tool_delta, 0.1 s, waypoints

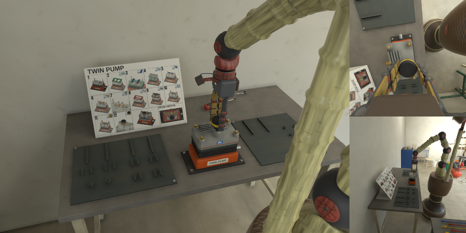R 157 578 775, -1 100 0, 15 0 -99, 49. Base. Camera 1582, 0 59 81, 100 0 0

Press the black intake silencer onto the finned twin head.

R500499500500500500489 B500500500
